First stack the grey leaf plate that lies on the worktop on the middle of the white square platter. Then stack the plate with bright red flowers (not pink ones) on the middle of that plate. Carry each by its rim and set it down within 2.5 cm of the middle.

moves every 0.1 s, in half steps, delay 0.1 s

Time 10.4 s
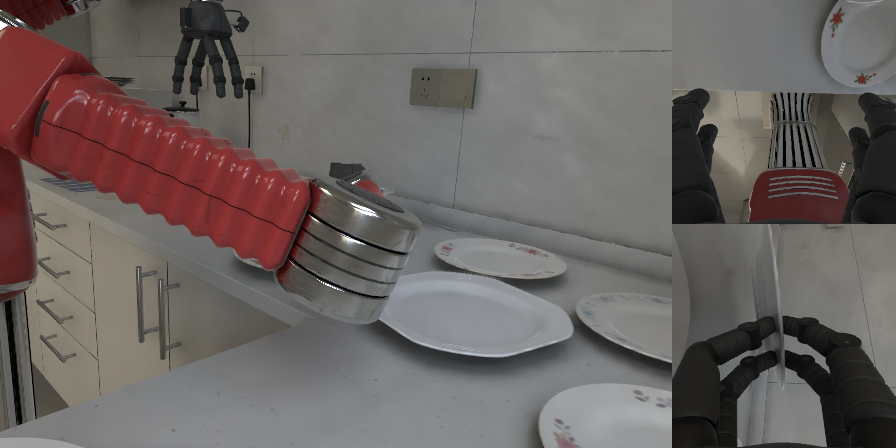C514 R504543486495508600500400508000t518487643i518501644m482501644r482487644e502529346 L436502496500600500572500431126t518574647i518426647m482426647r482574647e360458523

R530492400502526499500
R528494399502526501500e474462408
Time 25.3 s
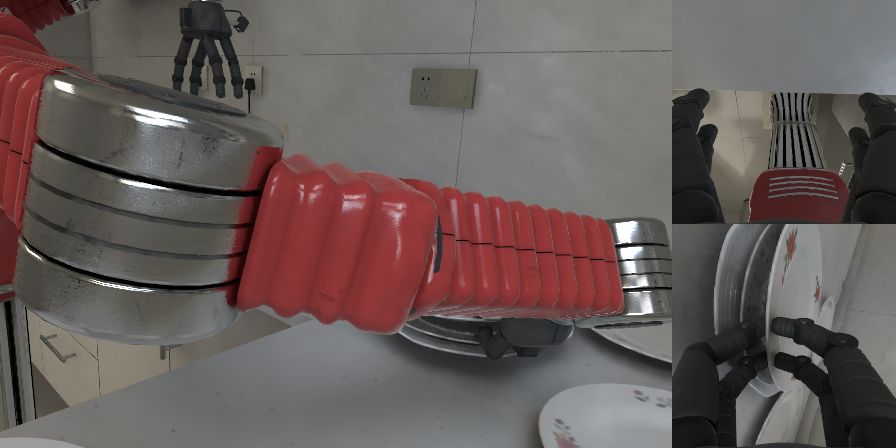C514 R546559389491552585494415552000t519483645i518496641m482496641r482483645e480512303 L436502496500600500572500431126t518574647i518426647m482426647r482574647e360458523

R499500498491500498500
hold
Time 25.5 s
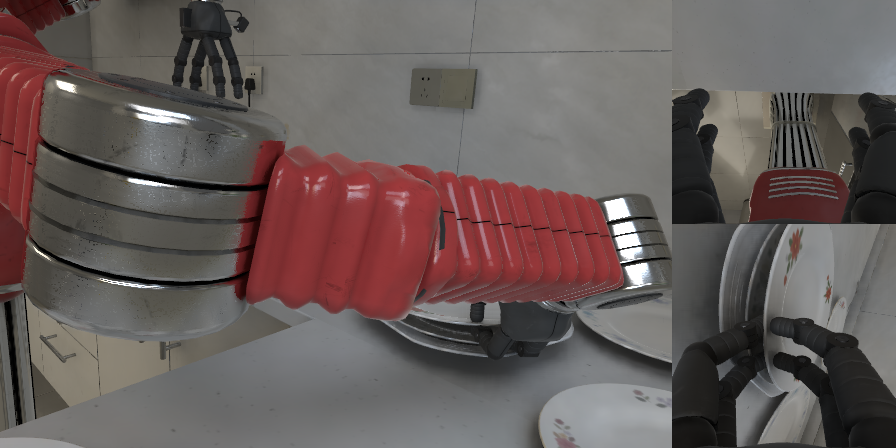C514 R546560389491557582494418557000t519483645i518496641m482496641r482483645e480512303 L436502496500600500572500431126t518574647i518426647m482426647r482574647e360458523

R499498498
R499498498494500500500t500521491i500474479m500475480r500531485
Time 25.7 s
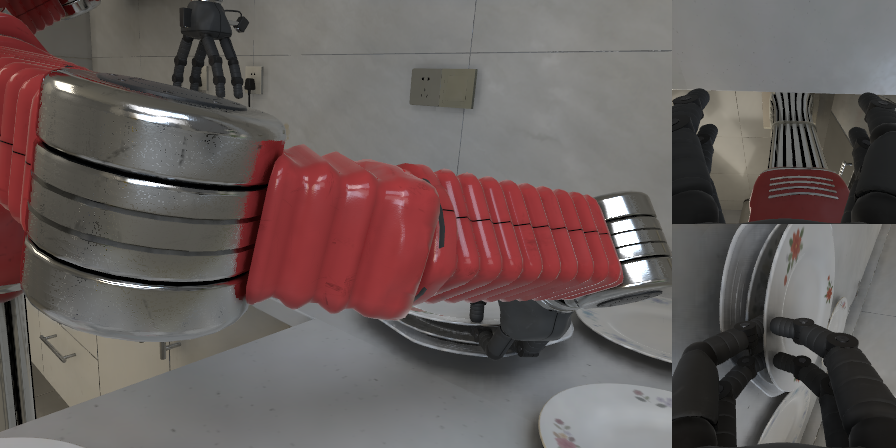C514 R546560389491557581494418557000t519483645i518496641m482496641r482483645e480512303 L436502496500600500572500431126t518574647i518426647m482426647r482574647e360458523

R499496502483500499500t500507497i500490494m500491494r500511496
R497496505472500495500t500499500i500501500m500501500r500501500
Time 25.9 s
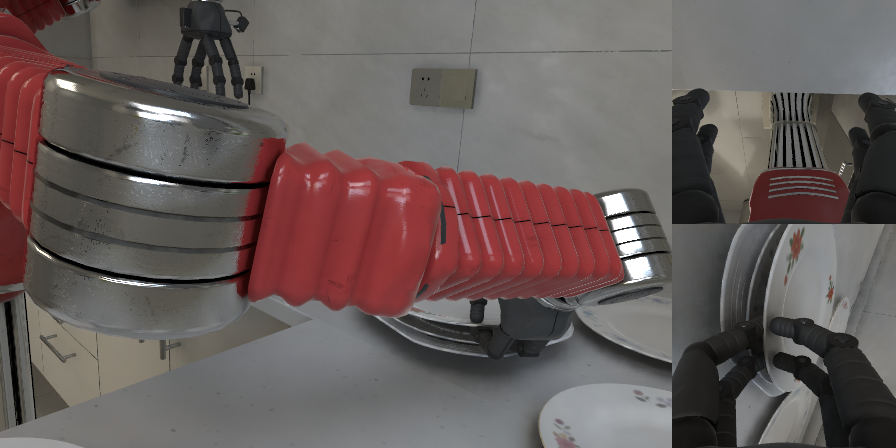C514 R546560389491561579494421561000t519482646i518496641m482496641r482482646e481511303 L436502496500600500572500431126t518574647i518426647m482426647r482574647e360458523

R498496507465500495500r500500499
R500498506462500496500t500500499i500501500m500501500r500500499
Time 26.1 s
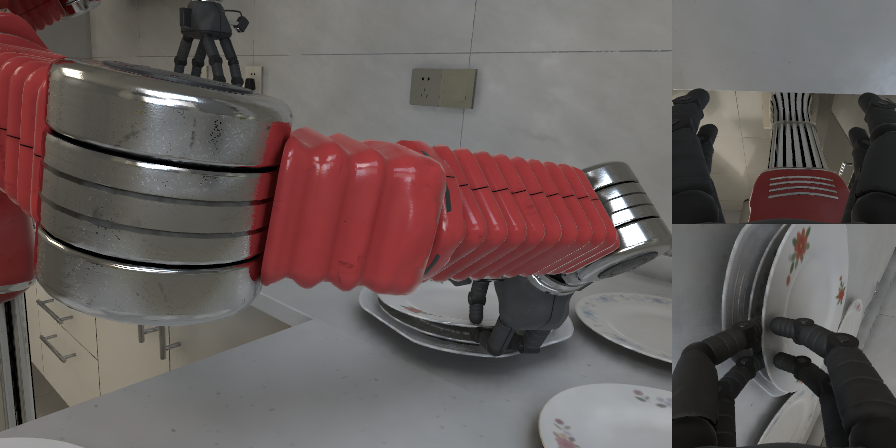C514 R546560390492568573493427568000t519480646i518497641m482497641r482481646e481511304 L436502496500600500572500431126t518574647i518426647m482426647r482574647e360458523

R501498502465500495500i500501500m500501500
R499498496470500496500t500499499i500503500m500503500r500499499
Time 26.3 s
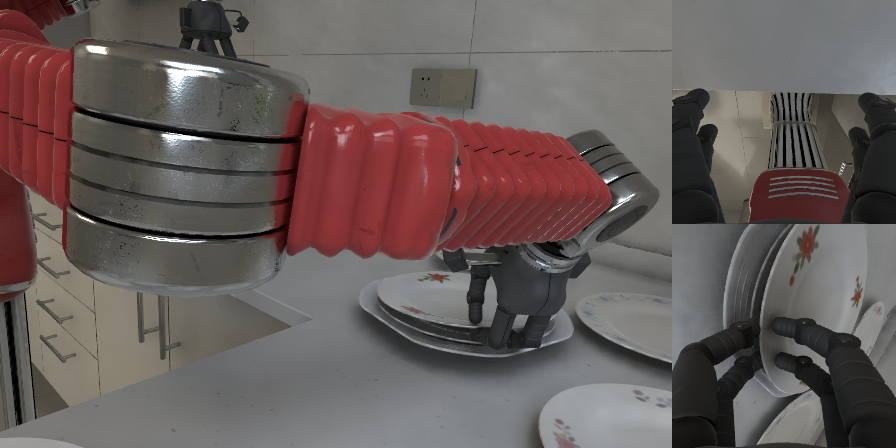C514 R546561390493578563492437577003t519478646i518498641m482498641r482479646e483508305 L436502496500600500572500431126t518574647i518426647m482426647r482574647e360458523

R499498490481500497500t500496500i500512503m500512503r500496500
R500498485489500499500t500494500i500520504m500521504r500495500
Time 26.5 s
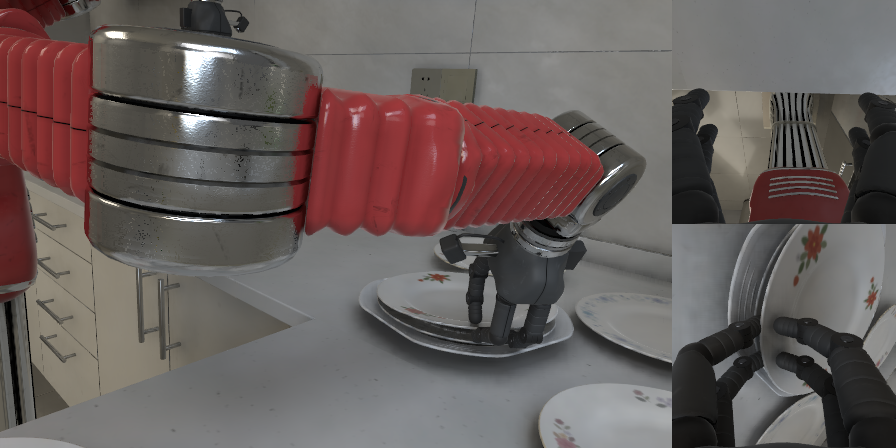C514 R546561389494583555491445583006t519478646i518500641m482500641r482479646e484507307 L436502496500600500572500431126t518574647i518426647m482426647r482574647e360458523

R502494485t500494500i500523504m500522504r500495500
R501492483t500498501i500515503m500514503r500496500
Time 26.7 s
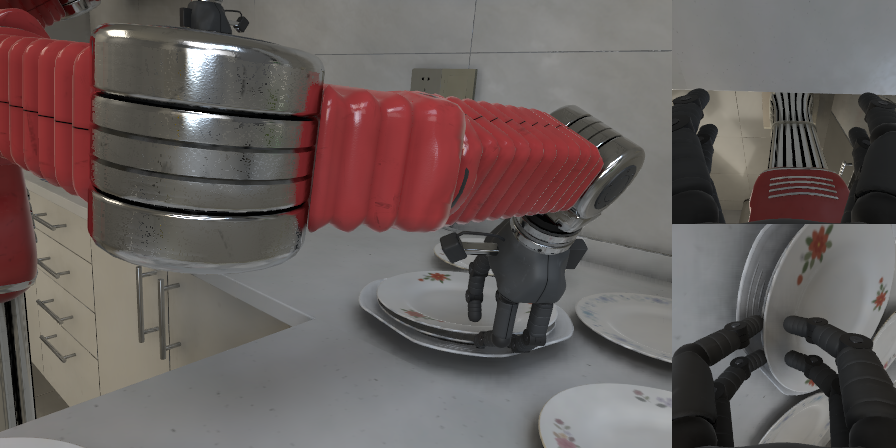C514 R546561388494585553491447584022t519474646i518511644m482512644r482474646e485506307 L436502496500600500572500431126t518574647i518426647m482426647r482574647e360458523

R500490477504500501500r500499500
R502486470507500502500t500502501m500502501r500502501
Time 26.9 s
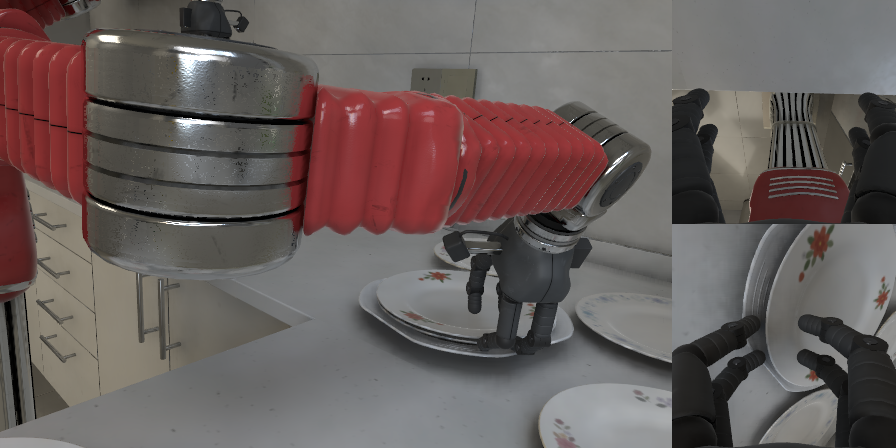C514 R547561386495585553491447584033t519472646i518521646m482521646r482473646e484507306 L436502496500600500572500431126t518574647i518426647m482426647r482574647e360458523

R503470468t500503500r500504500
R503452466502498499500t500503500r500504500
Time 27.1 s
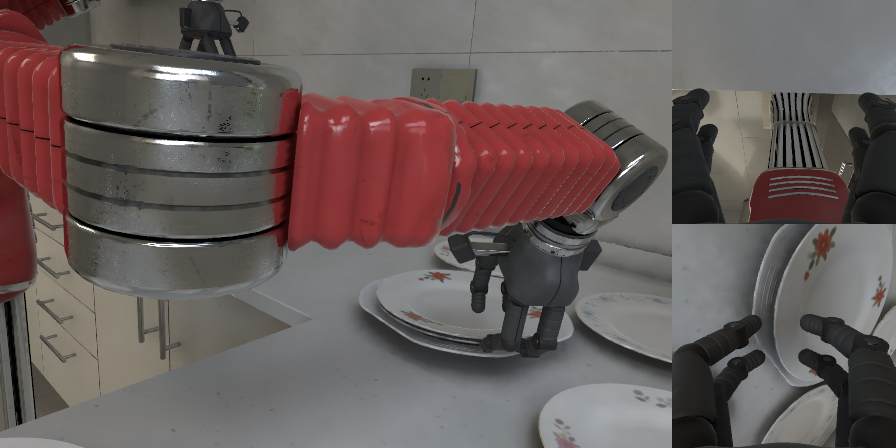C514 R547558382494583555491444583032t519474647i518522646m482522646r482474647e482509304 L436502496500600500572500431126t518574647i518426647m482426647r482574647e360458523

R503432458t500503500r500503500
R503426451500500500500
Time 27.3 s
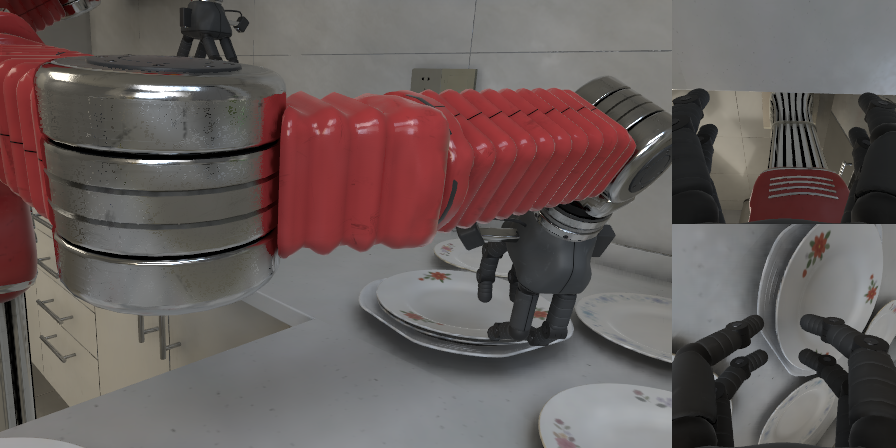C514 R548553379494583556491444582031t519475647i518522646m482522646r482476646e481509304 L436502496500600500572500431126t518574647i518426647m482426647r482574647e360458523

R502448468
Rt500501500
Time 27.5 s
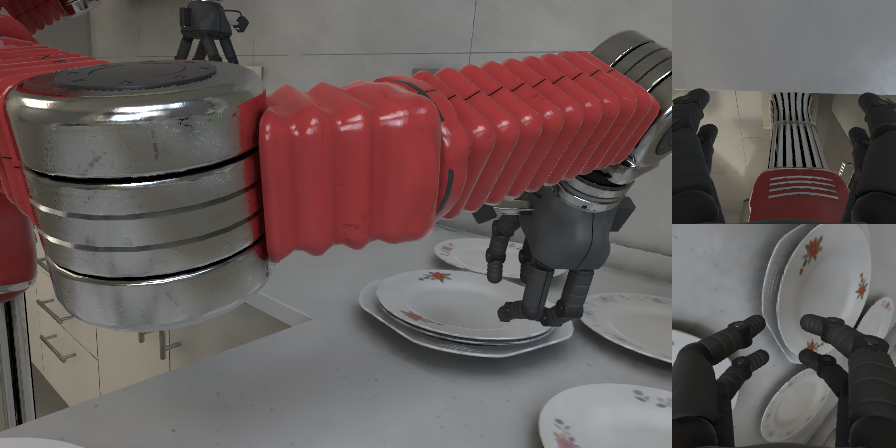C514 R548545374494583556491444582029t519477647i518522646m482522646r482477647e480510303 L436502496500600500572500431126t518574647i518426647m482426647r482574647e360458523

hold
hold
